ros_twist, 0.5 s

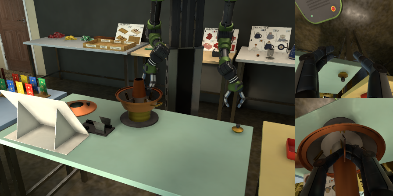R 220 -306 181, 27 -16 -95, 68 73 7, 0, tips 0 -7 146, 12 9 146, -12 7 147. L 280 229 63, 21 -7 -97, 34 94 0, 48, tips 0 33 146, 12 -32 146, -12 -32 147. Base. Camera 1657 -459 736, -91 10 -40, 11 99 -1

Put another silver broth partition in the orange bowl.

right_twist: {linear: {x: 0.002, y: -0.002, z: -0.050}, angular: {x: 0.00, y: 0.00, z: 0.00}}
right_gripper: {position: 0.000}
right_thumb: {thumb_x: 0.000, thumb_y: 0.000, thumb_z: 0.000}
right_index: {index_x: 0.000, index_y: 0.000, index_z: 0.000}
right_middle: {middle_x: 0.000, middle_y: 0.000, middle_z: 0.000}
left_twist: {linear: {x: 0.000, y: 0.000, z: 0.000}, angular: {x: 0.00, y: 0.00, z: 0.00}}
left_gripper: {position: 0.048}
left_thumb: {thumb_x: 0.000, thumb_y: 0.000, thumb_z: 0.000}
left_index: {index_x: 0.000, index_y: 0.000, index_z: 0.000}
left_middle: {middle_x: 0.000, middle_y: 0.000, middle_z: 0.000}
cmd_vel: {linear: {x: 0.000, y: 0.000}, angular: {z: 0.000}}
